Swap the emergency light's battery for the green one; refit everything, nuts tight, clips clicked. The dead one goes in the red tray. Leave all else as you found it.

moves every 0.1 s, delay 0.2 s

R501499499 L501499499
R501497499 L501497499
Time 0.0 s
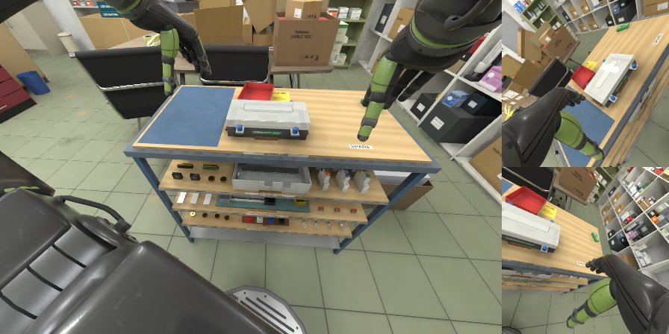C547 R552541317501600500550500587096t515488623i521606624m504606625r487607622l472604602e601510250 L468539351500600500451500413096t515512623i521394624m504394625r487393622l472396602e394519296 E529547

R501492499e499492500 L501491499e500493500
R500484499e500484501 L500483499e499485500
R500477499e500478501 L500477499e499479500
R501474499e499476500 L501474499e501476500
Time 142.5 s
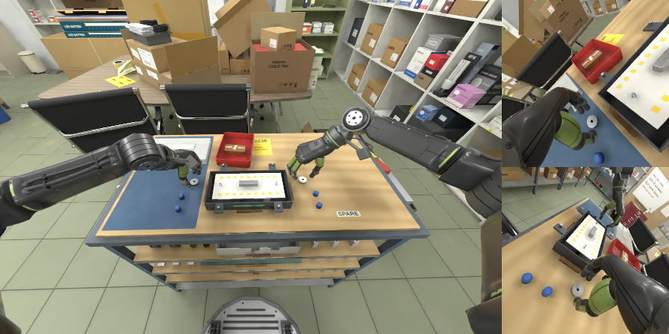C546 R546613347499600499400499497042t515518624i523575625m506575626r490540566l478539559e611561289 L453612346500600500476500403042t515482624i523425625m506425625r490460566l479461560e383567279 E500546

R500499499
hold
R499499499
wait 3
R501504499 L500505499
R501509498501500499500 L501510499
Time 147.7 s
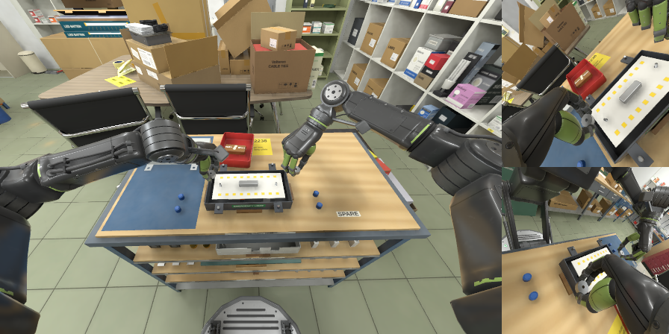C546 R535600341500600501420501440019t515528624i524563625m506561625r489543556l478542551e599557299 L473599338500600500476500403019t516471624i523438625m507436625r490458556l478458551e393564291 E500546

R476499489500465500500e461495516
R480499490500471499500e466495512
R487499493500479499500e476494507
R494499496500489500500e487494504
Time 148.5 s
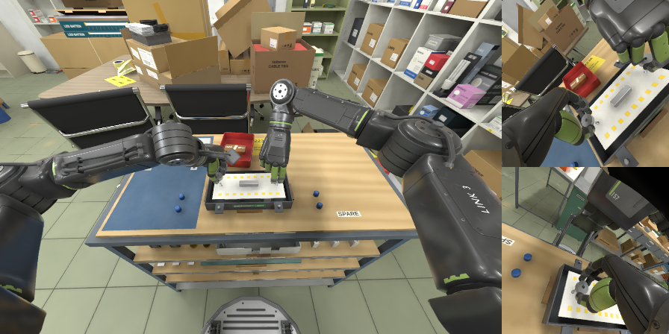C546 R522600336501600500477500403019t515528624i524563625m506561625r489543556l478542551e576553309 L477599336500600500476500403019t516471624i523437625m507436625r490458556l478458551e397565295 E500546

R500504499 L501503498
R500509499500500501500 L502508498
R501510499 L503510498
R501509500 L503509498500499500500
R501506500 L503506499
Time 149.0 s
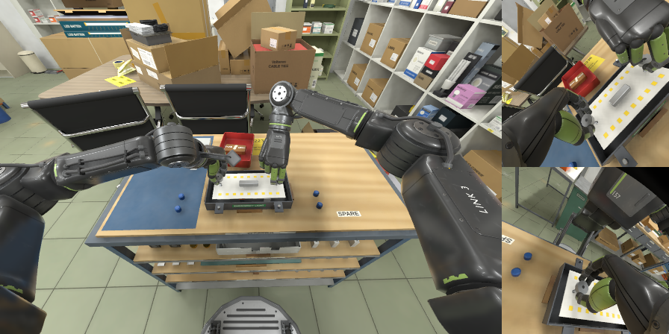C546 R522602336500600500477500403019t515528624i524563625m506561625r489543556l478542551e576554309 L478601336500600500476500403019t516471624i523437625m507436625r490458556l478458551e398566295 E500546

R501503500 L502503500
R500500500 L500501500
R498500499 L498500499
R499500497 L498500498
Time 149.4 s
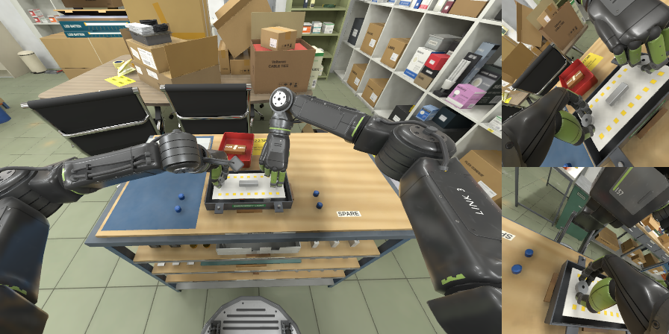C546 R522605336500600500477500403019t515528624i524563625m506561625r489543556l478542551e576555309 L478604336500600500477500403019t516471624i523437625m507436625r490458556l478458551e398568295 E500546

R500500496 L500499497
R502499497 L502499497
R503499498 L503499498
R503499499 L503499499
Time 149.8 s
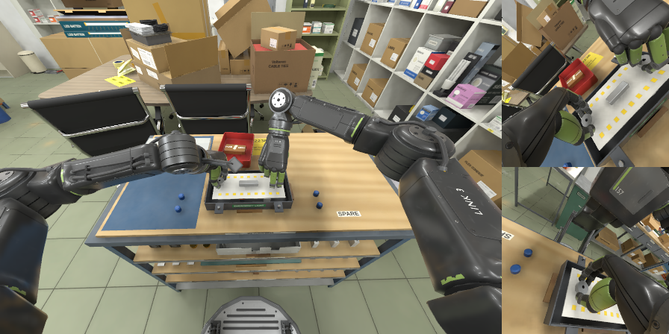C546 R522606336500600500476500403019t515528624i524563625m506561625r489543556l478542551e576556309 L478605336500600500477500403019t516471624i523437625m507436625r490458556l478458551e398568294 E500546

R502500501 L502500500
R501503500 L501502500
R500505499 L500504499
R500504499 L500504499
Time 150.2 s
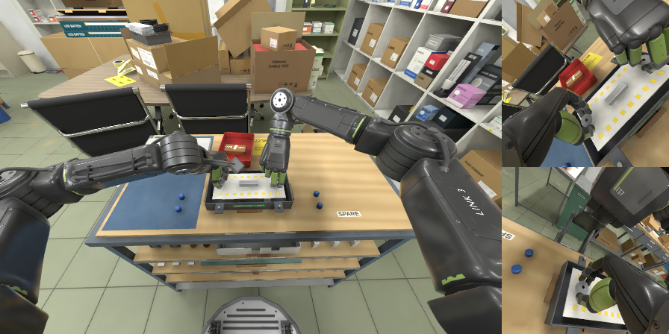C546 R522606336500600500477500403019t515528624i524562625m506561625r489543556l478542551e577556309 L479605336500600500477500403019t516471624i523438625m506436625r490458556l478458551e399568295 E500546

R500501499
hold
hold
Rt501509498i499496499m500496498 Lt501492498i500504499m500504499
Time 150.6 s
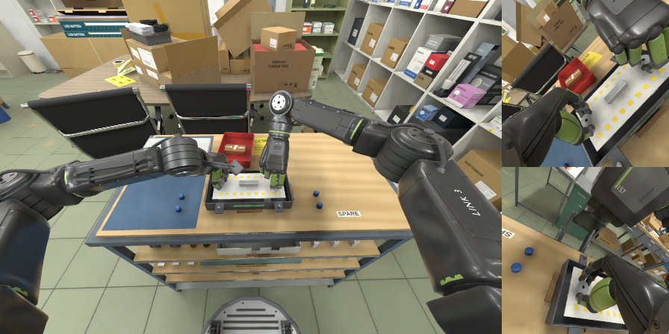C546 R522608336500600500477500403020t515527625i524563625m506561625r489543556l478542551e576557309 L478607336500600500477500403020t515472624i524437626m506436625r490458556l478458551e398569295 E500546

Rt500501500i500499500m500499500 Lt500499500i500500501m500501500
Rt500498500i500502500m500502500 Lt500502500i500498500m500498500
Rt500496500i500504500m500504500 Lt500504500i500496500m500496500
Rt500495500i500507500m500509500r500499502l500499501 L501500499t500505499i500493499m500494499r500501502l500501501
Rm500509500r501497503l501497503 Lt500504500m500495500r500503503l501503503
Rt500499500m500505500r500498506l500499504 L500499499m500498500r500502506l500502505
Rt500501500r500499504l500499503 Ll500501503
R494499496r500500503l500501504 L506499502r500500503l500500502
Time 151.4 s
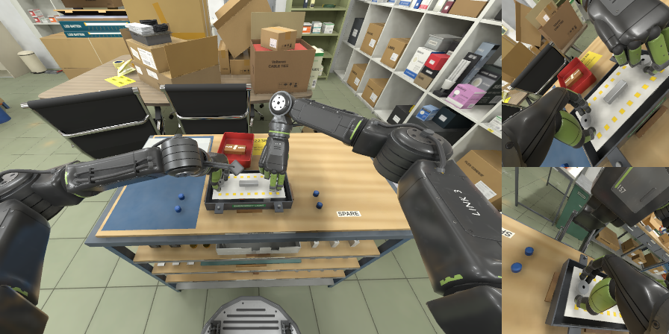C546 R522608336500600500477500403032t515522625i524569625m506569625r490541558l478540552e576557309 L478607336500600500477500403031t515476624i524431625m506430625r490459558l478460552e398569294 E500546

R484500492r500500502l501499504 L517500507r500500502l500499503
R492500489r500500502l501499504e501499499 L508500510r500500502
R520500488r500500502e524497493 L481499511t500499500r500500502
R533499497t501502500r500500502 L468498501501500500500r500500502l501500501
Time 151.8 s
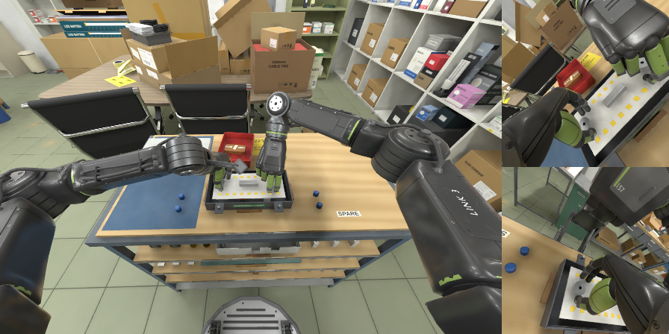C546 R519608335500600500477500403034t515521625i524570625m506571625r490540562l478540557e575557310 L481607338500600500477500403033t515477624i524430625m506430625r490460562l478461556e401569297 E500546

R526499513t509507500r500500502 L475498485t491494499r500500502e476495481
R501499522t506508499 L499499477t494492499
R474499518t501502499 L526500481t499498500l500501501
R466500504t499500500 L535501495t501500500
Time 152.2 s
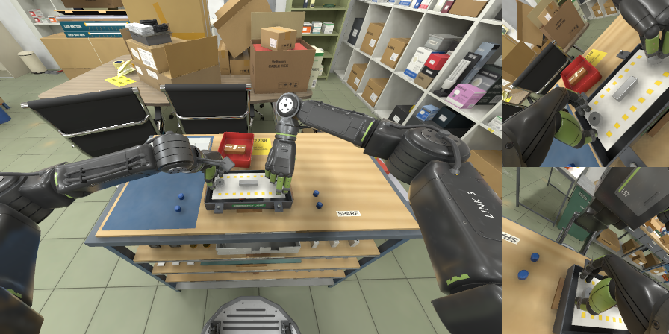C546 R527608335500600500477500403033t514522625i524570625m506571625r490540565l479539559e581556308 L473607337500600500477500403034t516478625i524430625m506430625r490460565l479460559e394568291 E500546

R476500486m499494499 L526501512i500506500
R501499476i499496499m500498499 L501499520i500501500
R528498479e536499491 L475498516
R535499494m500501500e529498492 L466498502
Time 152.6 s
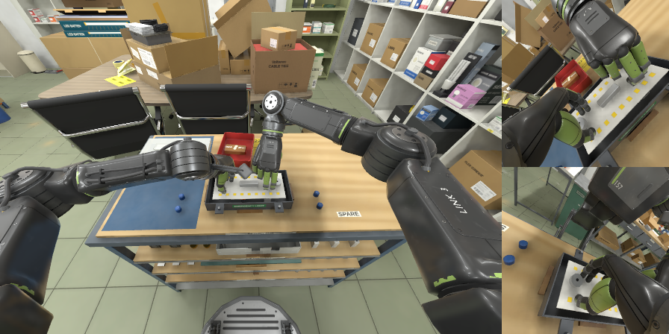C546 R517609337500600500477500403032t515524624i524571625m506571625r490540566l479539559e571557310 L483608336500600500477500403032t515476624i524430625m506429625r490460566l478461559e403570297 E500546

R526500513t509506500e508498497 L473498486t492496499
R500500522 L499499477t494493499e495500496
R473499518t501501500 L526501481t499498500
R465498504 L536499495
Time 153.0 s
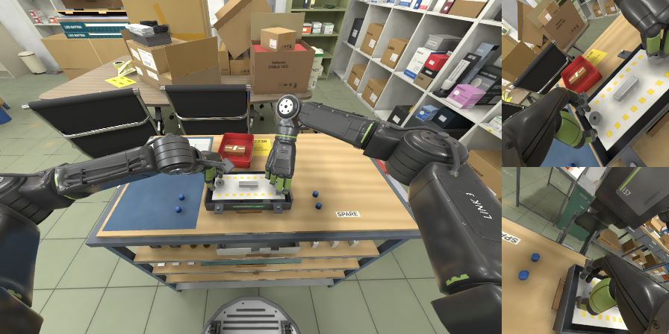C546 R527608335499600500477500403033t514522625i524570625m506570625r490540566l479539559e581557308 L473607338500600501477501403034t516478624i524430625m506430625r490460566l478461559e393569291 E500546

R476500486i499497500m500494499 L526500512i500506500
R502499477i499496500m500498500 L502499520t501501500i500502500m500504499
R528498479i500499500 L475498516m500501500
R534498494 L467498502
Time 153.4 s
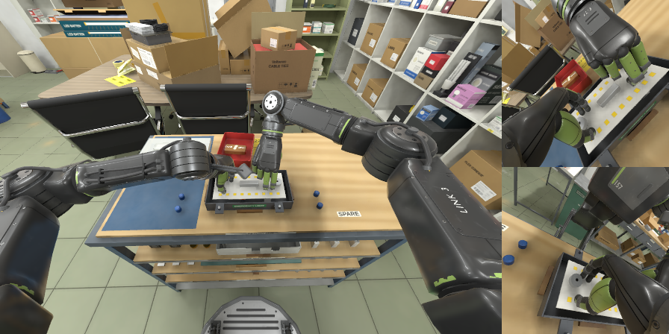C546 R517609337500600500477500403032t515523625i524571625m506571625r490540566l479539559e571557310 L483607336500600500477500403032t515476624i524429625m506429625r490460566l478461559e402569297 E500546

R525499513e506498498 L474499486t492496499i500499500
R500500522t504505499i500501500e480498506 L499500477t495494499
R473500519t501501500e461499510 L526500481t499498500
R465500504e467500508 L536500495
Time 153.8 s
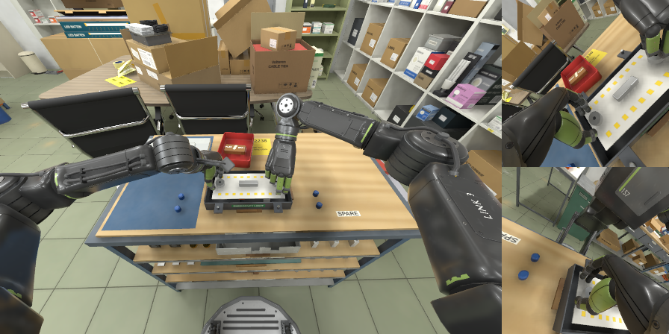C546 R527608335500600500477500403032t514522625i524570625m506570625r490540566l479539559e581557308 L473607338500600500477500403033t516478624i524430625m506430625r490460566l478461559e393569291 E500546

R477500486i499495500m499493498e494500501 L526501512i500506499
R501498476t499500500i499493500m500499500 L502498521i500502500m500505499
R528498479i500498500 L475498516m500501500e481495487
R534498494 L467497502e471492479
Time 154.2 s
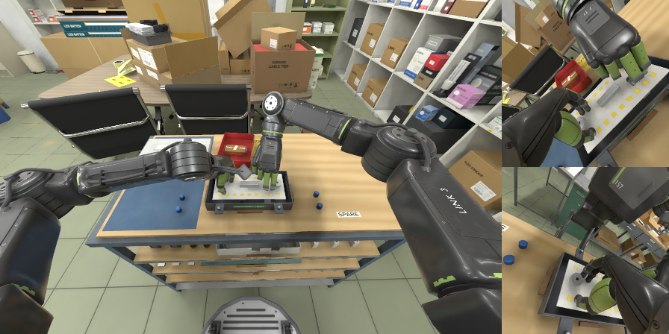C546 R517609337500600500477500403033t516523625i524572625m506570625r490540566l479539559e571557310 L483608336500600500477500403032t515476624i524429625m506429625r490460566l478461559e403570297 E500546

R524500513t506506500i500501500 L474498486t492495499
R499500522 L499500478t495494499
R473499519 L526501481t499499500i500499500
R465499504m499497499 L536501494i500502499
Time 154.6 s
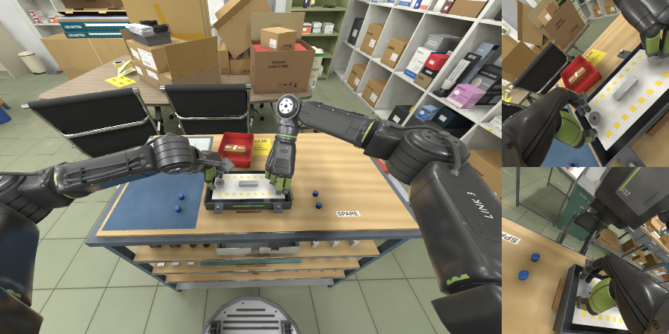C546 R527609335500600500477500403032t514522625i524570625m506570626r490540566l479539559e581557308 L473607338500600500477500403033t515478624i524430626m506430625r490460566l478461559e393568291 E500546

R477499485m499494498 L526500512i500505499
R501499476i499495499m500499499 L502499521t501500500m500503499
R528499479i500499500e536498491 L475498516
R534499494 L466498502
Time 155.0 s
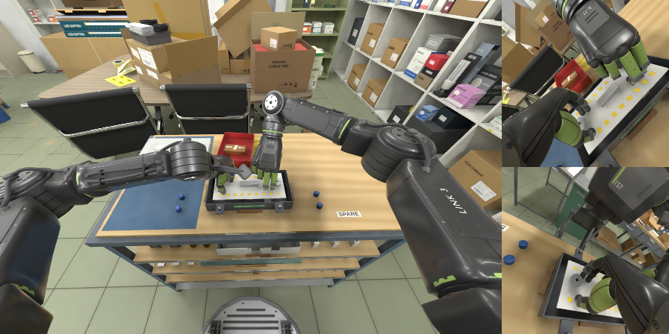C546 R517609337500600500477500403032t515524625i524571626m506571625r490540566l479539559e572558310 L483608336500600500477500403032t514477624i523429625m506429626r490460566l478461559e402570297 E500546

R525500513t509506500 L473499486t490495499
R499499522t504505499 L499500478t494493499
R473499518t501501500 L526500482t499498500e519501516
R465499504t499500500 L536500494t501500500
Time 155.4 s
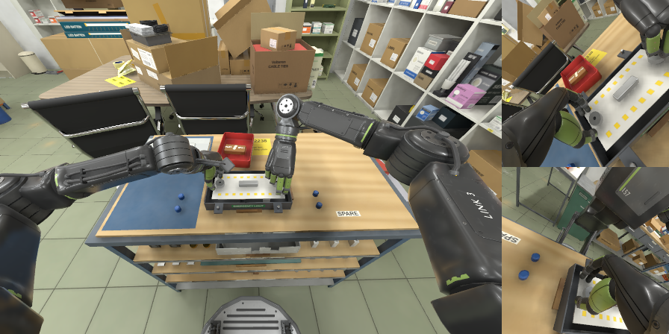C546 R527609336500600500477500403033t515522625i524570626m506570625r490540566l479539559e581557308 L473607338500600500477500403033t516478625i523430625m506430625r490460566l478461559e393569291 E500546

R476500486m499493499 L526500512
R501499477i498494499m500498500e518500496 L501499521
R528499479i499499499e536499491 L475498517
R535498494e529499492 L467498502
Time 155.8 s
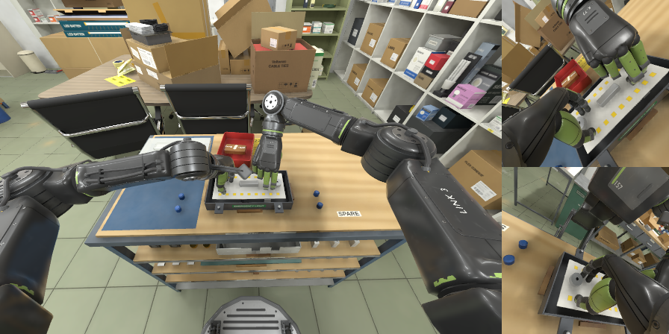C546 R517609337500600500477500403032t515523625i524571626m506570625r490540566l479539559e571558310 L483608336500600500477500403032t515476624i524430625m506429625r490460566l478461559e402569297 E500546

R524500513t507505499m500501500e507499497 L474499486t491495499
R499500522 L499499477t494493499
R473500518t501501500 L525500481t499498500
R465498504 L535499495
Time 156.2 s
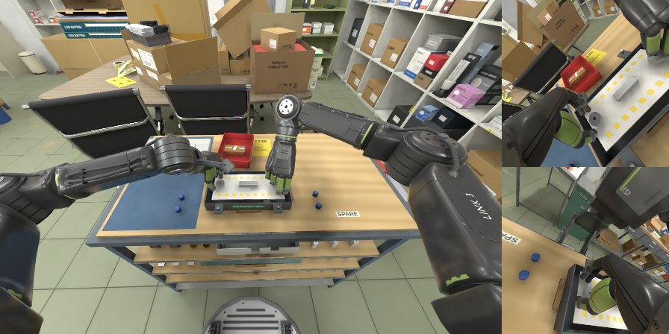C546 R527609335499600501477500403032t514522625i523570625m506570625r490540566l479539559e581557308 L473608338500600501477500403033t516478624i524430625m506430625r490460566l478461559e393569291 E500546

R476499486i499496500m499493499 L526500512
R501499477i499494500m500498500 L502499520
R528499479i500499500e536498491 L476498516
R535498494 L467498502
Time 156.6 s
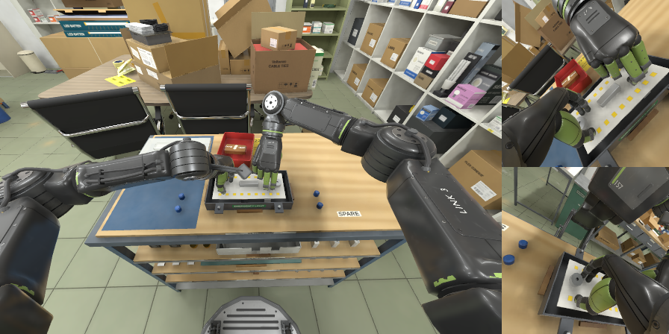C546 R517609337500600500477500403032t516523624i523571625m506571625r490540566l479539559e571558310 L483608336500600500477500403032t514476624i524430625m506429625r490460566l478461559e402570297 E500546

R525499513 L473499486
R498500522 L499500478t495494499
R472500519 L526500482t499499500e519501516
R465499504 L536500495
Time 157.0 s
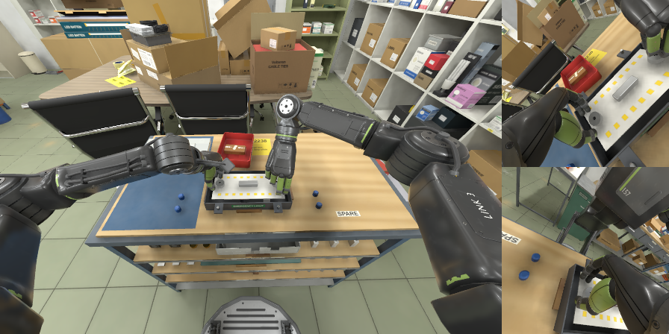C546 R527609335500600500477500403032t515522625i523570625m507570625r490540566l479539559e581557308 L473608338500600500477500403033t515478625i524430625m506430625r490460566l478461559e393569291 E500546

R476499486m499493499 L526500511t501500500
R502499476i499494500m500499500e518499497 L502499520
R528499479i500499500e536499491 L475498517
R534499495m500501500e528500492 L467498502
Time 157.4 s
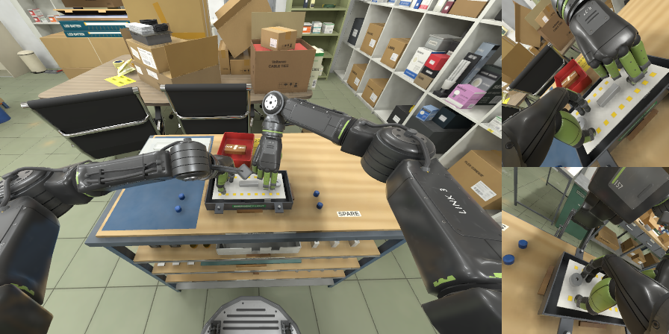C546 R517609337500600500477500403032t515523625i524571625m507570625r490540566l479539559e571558310 L483608336500600500477500403032t514477624i524430625m506429625r490460566l478461559e402570297 E500546

R525499513e506500498 L473499486t492495499
R499500522e481500505 L500500477t495493499
R473500519e461500510 L526500481t499498500
R465499504e468500507 L536500495
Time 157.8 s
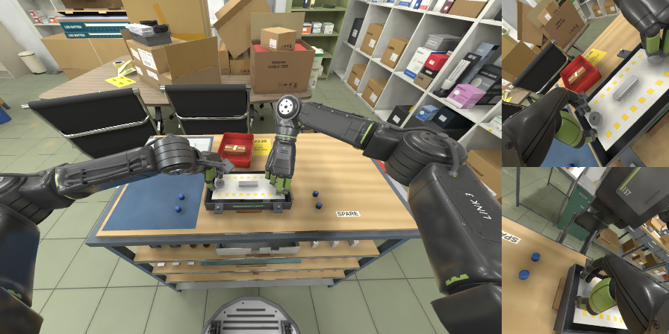C546 R527609335500600500477500403033t515522625i524570625m507570625r490540566l479539559e581558308 L473608338500600500477500403033t516478624i524430625m506430625r490460566l478461559e393569291 E500546

R476500486m499493499e493501501 L526500512t501501500
R501500476501501500500i499494499m500498499e519502496 L502499520
R528499479i500498500e538501490 L475498517
R535499494i500499500m500501500e529501492 L467498502
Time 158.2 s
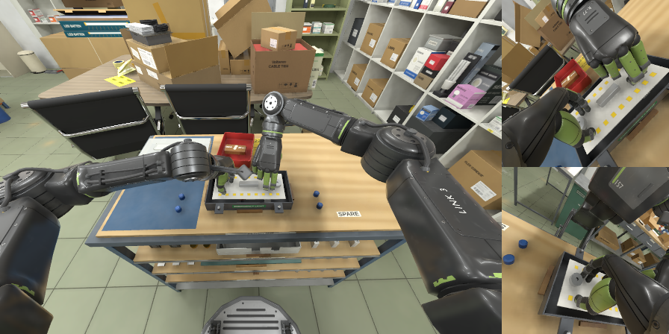C546 R517609337500600500477500403033t515523625i524571625m506570625r490540566l479539559e571558310 L483608336500600500477500403032t514476624i524430625m506429625r490460566l478461559e402570297 E500546

R524499513i500501500e504499499 L474498486t492495499
R499499522t503505499 L499499478t495494499
R473501518t501501500 L526501482t499498500
R471500507 L530500491
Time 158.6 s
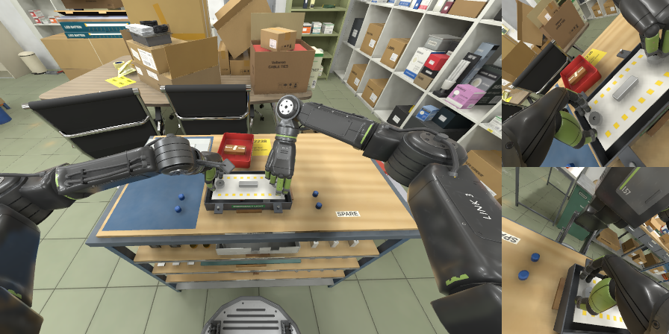C546 R527610336500600501476500403032t515522625i524569625m506570625r490540566l479539559e581558308 L473608338500600500477500403033t516478624i524430625m506430625r490460566l478461559e393569291 E500546

R492500495t499499500m499493499 L510500503
R508499489t499502499i498496499m500498499 L494499508t501501500
R509499491t500509498i499495499m500497499r500501499l500500499 L493499506m500503499
R504499495t501515497i499494499m500495498r500500497l501500497 Lm500501500
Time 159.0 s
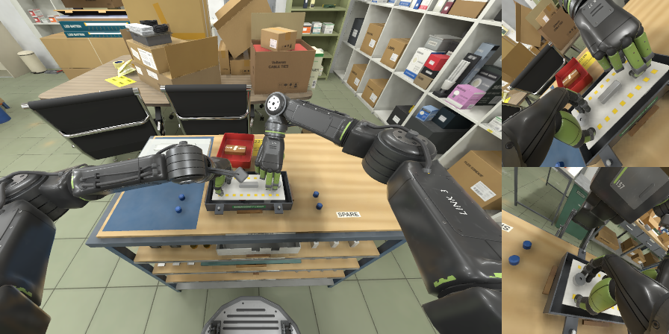C546 R520610338500600500476500403034t515523624i524574626m506571625r490540566l479539559e573558310 L480609334500600500477500403032t515476624i524430625m506428626r490460566l478461559e399570295 E500546

Rt500497501i500499501m500501501r500500501l501500500 L500499501
Ri501501501l500500501 Lm500499500
Rt500491501m500504501r500500502
Rt500496500i501502500m500501500
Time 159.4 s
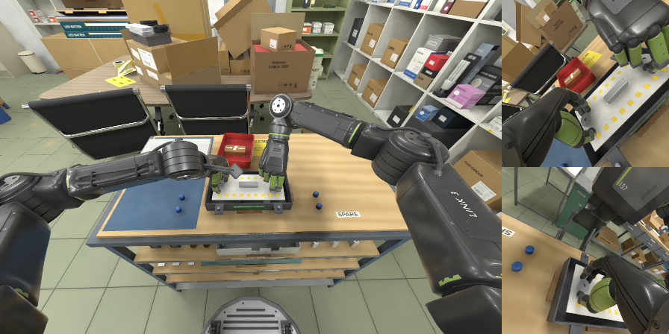C546 R522610337500600500476500403023t515530623i523569625m506567624r490540564l479539558e576559309 L478609336500600500477500403032t515477624i524430625m506430625r490460566l478461559e398570294 E500546

Rt500499500
Rt500501500
R501499499
L501498498
Ri499500500
L501499499
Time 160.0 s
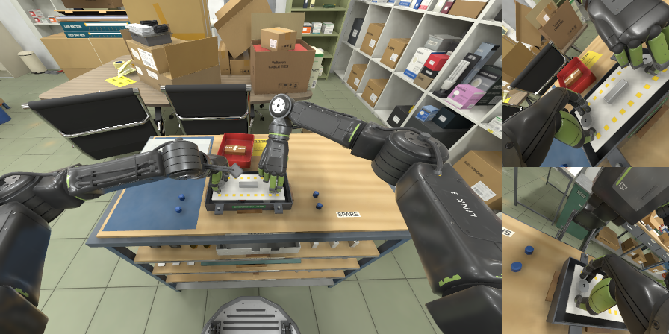C546 R522610336500600500476500403032t515523624i524571625m506570625r490540566l478539559e576559309 L478609336500600500477500403032t515477624i524430625m506429625r490460566l478461559e398570294 E500546

hold
R499499498 L502499500
R490498493 L512498504500501500500
R484498488e495499501 L517498508500502500500
R505498487e512498497 L497498510
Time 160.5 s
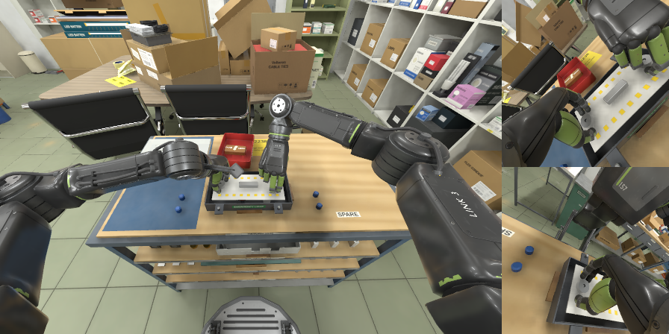C546 R522610336500600500476500403032t515523624i523571625m506570625r490540566l478539559e576559309 L478609336500600500477500403032t515477624i524430625m506429625r490460566l478461559e398570294 E500546

R530498490e530498491 L472498507
R532499504499501500500t504504500 L469498493t496498500
R515499518t506508500 L483498480t491492499e484495486
R486499521t502503500 L512500478
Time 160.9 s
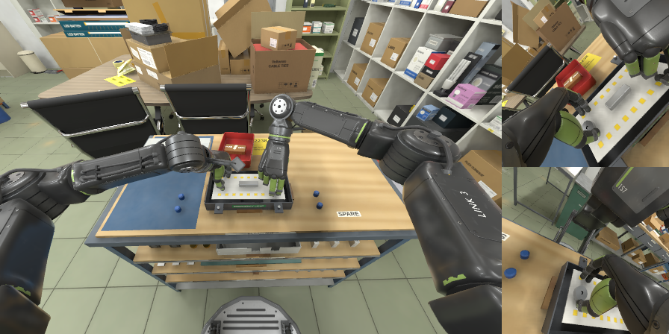C546 R524608332500600501476501403039t510517625i523571625m506570625r490540566l478539559e581557308 L478608339500600499475500403039t523484625i524430625m506429625r490460566l478461559e398569294 E500546

R466500512 L533500487t500499500i500501500
R469500495t500499500 L532501502i500506499
R488499479i499494500 L515500517m501505499
R516499476e528499494 L487498520i500501500
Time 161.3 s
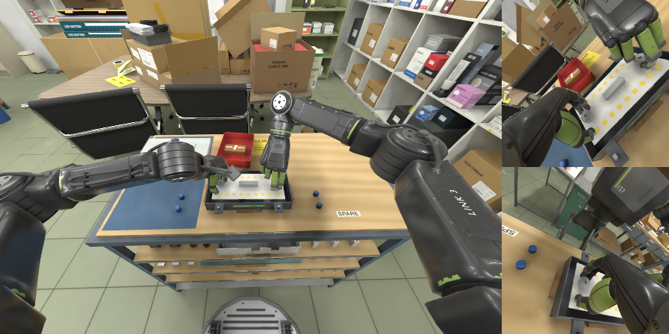C546 R521609339500600499476499403035t515524625i524575626m507573626r490540566l478539559e573558310 L480608334500600501476501403035t514476624i524428626m506425626r490460566l478461559e398570295 E500546

R534499485i500499500e536496490 L469498512i500499500
R532499504t504503500e519498494 L469498494
R514499519t506509499 L484498480t492493499
R486499522t502503500 L512500478
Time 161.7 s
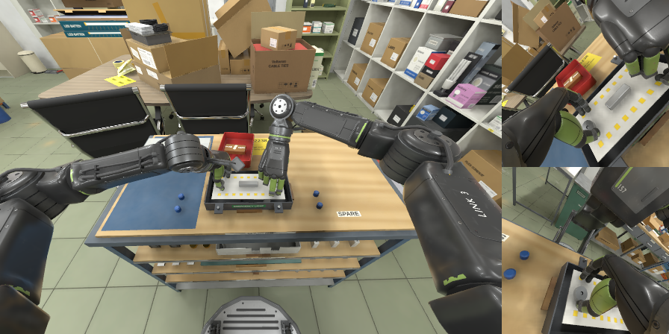C546 R524608332500600500475500403039t510516625i523570626m506570625r490540566l478539559e581557308 L477608339500600499475500403038t522483625i524430625m507430625r490460566l478461559e397569294 E500546

R466500512t500501500 L532500487t499499500e526502521
R469499494 L532501503i500506500
R486499479 L516500518t501500500i500503500m500505499
R515499477 L488499520i500501500
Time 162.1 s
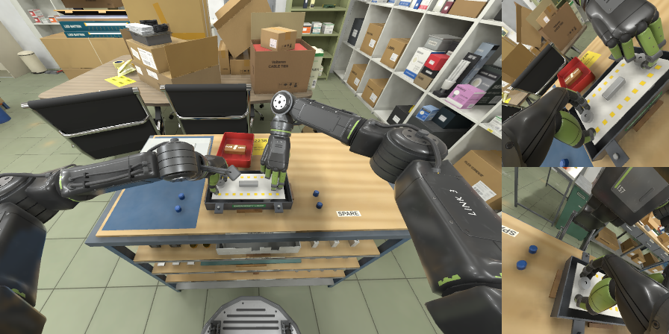C546 R521609339500600499476499403035t516524624i525575626m507573626r490540566l478539559e573557310 L479607334500600501476501403036t514477624i524427625m506425626r490460566l478461559e398569295 E500546

R534499486e537498489 L468498511
R532499503t506501500 L469498494
R517499518t514507500 L484498480t492493499
R488498522t504503500 L514499477
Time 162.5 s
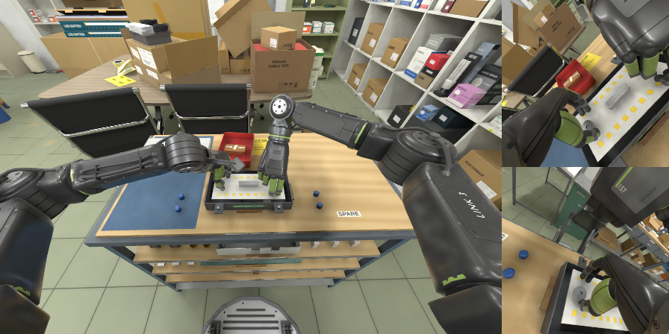C546 R523608332499600501476500403038t503517624i523570626m506570625r490540566l478539559e581557308 L477608339500600499475500403038t522483625i524430625m506430625r490460566l478461559e397569294 E500546

R467499513t500501500 L533500486t499499500e527500521
R469499495 L531501503t501500500i500507499e528500521
R486499479m499496499 L516500517
R515500476m500499500 L488499520
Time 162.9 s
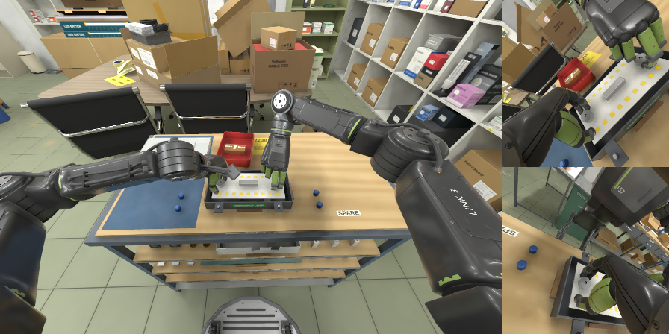C546 R521608339500600499476499403036t516523624i525575626m507573626r490540566l478539559e573557310 L479607334500600501476501403035t514476624i524427626m506424626r490460566l478461559e398569295 E500546

R534499485 L469497512i500499500
R532499503 L468498494
R515499518t510508500e493497503 L481499480t489496500
R485499522t503503500e470496509 L511500478t494497499
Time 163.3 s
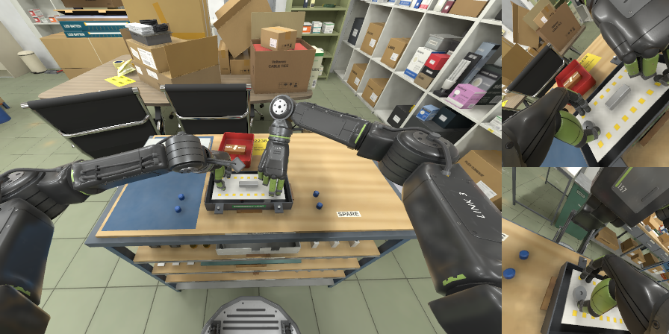C546 R524609332499600500476500403038t507516624i523570626m506570625r490540566l478539559e580558308 L478608339501600499475500403035t527480625i524430625m506430625r490460566l478461559e397569294 E500546

R468499514t500501500e463498509 L531500486t498499500i500502500
R481499500t499500500 L520500498t499500500i500507499
R504498488t499505500i499496499m499499499 L500499508t501496500i500506500m501502499
R511498487 L492498508t501495500i500505500
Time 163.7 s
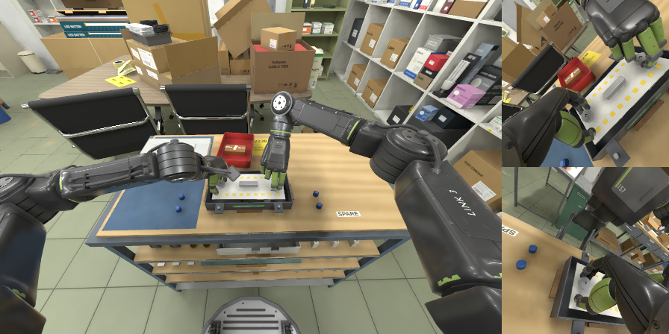C546 R522609339500600499476499403035t516524624i525575626m507573626r490540566l478539559e573558310 L479608334500600501476501403035t514477624i524427625m505425626r490460566l478461559e398570294 E500546

R506499493t500505500 L497498502i500504500
Rt500501500 Lt500496500i500505500m500499500
Rt501509497i500496499m500496499r500500499l501500499 Lt500496500i500505500
Rt502521493i499490498m500490497r500500497l501501498 Lt500501500i500505500
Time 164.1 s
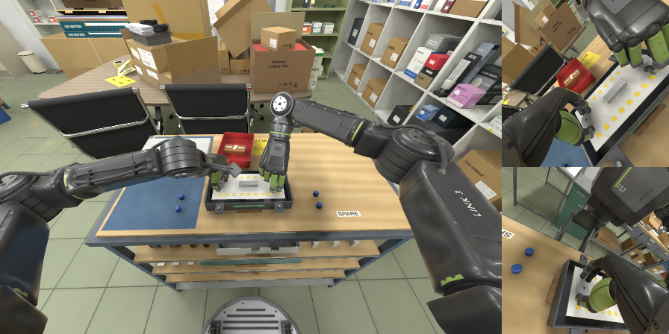C546 R523608336500600500475500403030t514526625i524571625m506572625r490540566l478539559e577558309 L478608336500600500475500403027t515473624i524434625m506428625r490460566l478461559e397570294 E500546

Rt504531488i498485496m500485495l501500497 Lt500499500i500501500
Rt504531487i499487496r500500497l501500497 Lt501486496i499505498m500506498r500499499l500500499
Rt504531488i499489497m500488496r500500497l500500498 Lt503472490i498510496m499512496r500500497l501500497
Rt504531487r500500497l500500498 Lt504465485i497514494m499515495
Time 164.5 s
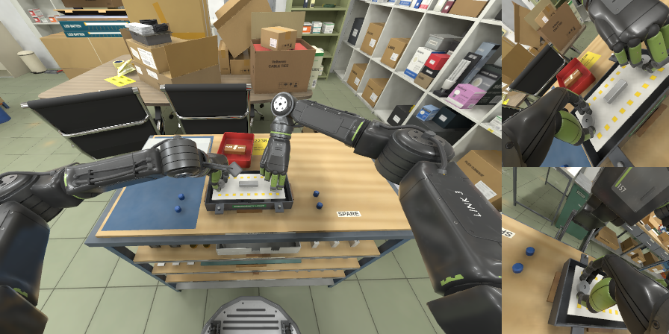C546 R523609336500600500475500403019t514530623i523564624m506566623r490540564l479539557e577558309 L478608336500600500475500403026t515474625i524438626m506427625r490460566l478461559e397570294 E500546

R499498497500501500500r500500497l500500498 L500498500500501500500t504468486i497515494r500500497l501499497
R500498497500509500500r500500497l500501498 L500498501500509500500t504468487i498517494r500500497l501499497
R500499497500518500500l500501498 L500498501501518500500r500500497e491494493
R499499497499523500500 L500498501501523500500i498516494r500500497l500500498
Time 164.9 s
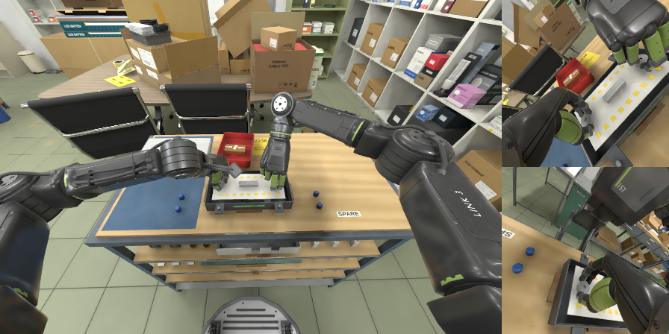C546 R523609336500600500475500403018t514530624i524563624m506565624r490540560l479539555e577558309 L478608335500600500474500403018t515469624i523438625m506434623r490460563l479461556e397570294 E500546

R499498498499525501500t507531487m499488495r500501498l500501498 L500498501500525500500t502468486r500500497l500500498
R499498498500526501500e523500491 L500498501500526499500
R498498498500526500500t511531487 L500498501501526499500
R498498498500526500500t512531487r499501499l500501499 L500498501501526499500t497469486r499499499l500499499
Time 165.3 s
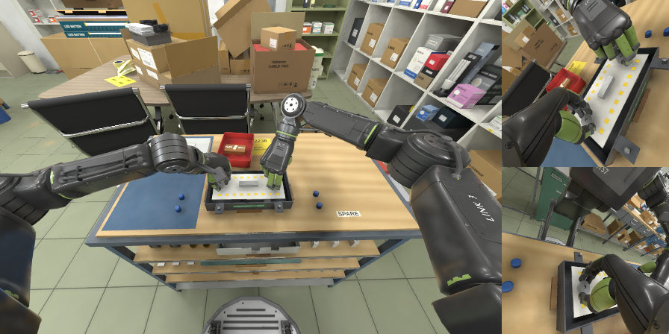C546 R523609336500600500447500415018t510531623i524562624m506565624r490540558l478540552e584559307 L478608336499600499446499416016t519469624i525439625m505436622r491460559l479460553e393568290 E500546

R498498499500526501500 L500498502501526499500
R499498499500526501500 L500498501501526499500
R500498499500527500500t514530487i497488496r500502499e521496488 L501497501500526499500t494472487i497513495m501509496r500499499l500499499
R500498499501527500500 L501497500500526500500
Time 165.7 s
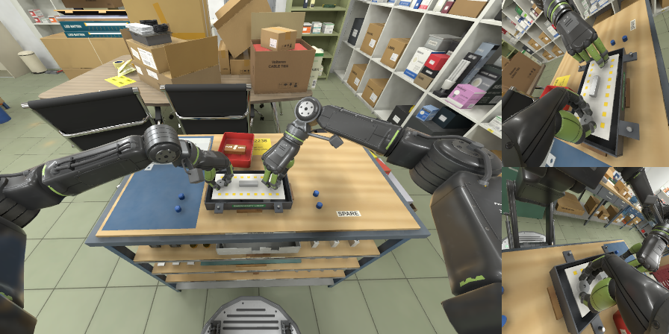C546 R523609336500600500419500441017t509532623i524563624m506565624r490541556l478542551e594559302 L478608336499600500419499441014t521466623i525440624m505435623r490459558l479459552e391567289 E500546

R500498499500525501500 L500497501501526500500t493473487m501511496r500499499
R499498499500523501500t515528488i496485495 L499497503501523499500t493475488i498510496r500499499
R499498499500519500500 L500497504501519499500t492477490i498506498m500512496r500498499
R499498500500513500500 L500497504501513499500
